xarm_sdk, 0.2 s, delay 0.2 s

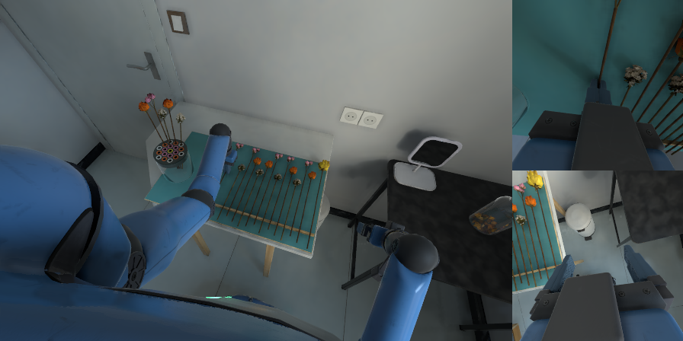R 459 -220 179, 53 0 -85, 0 -100 0, 94. L 598 368 27, 0 0 -100, 6 -100 0, 4. Base. Head 22 54. Camera 98 27 833, 54 22 -81, 37 -93 0
right.set_servo_cartesian([459.1, -219.9, 178.9, 179.8, -32.1, -0.2])
right.set_gripper_position(850)
left.set_servo_cartesian([597.7, 367.8, 26.9, -179.9, -0.3, 3.3])
left.set_gripper_position(34)
base.move(0.0, 0.0, 0.0)
head.move(21.9, 54.0)

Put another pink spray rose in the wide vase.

right.set_servo_cartesian([458.9, -219.9, 179.2, 179.8, -32.1, -0.2])
left.set_servo_cartesian([597.7, 371.5, 90.3, -179.6, -10.4, 3.8])
left.set_gripper_position(0)
base.move(-0.2, 0.0, 0.0)
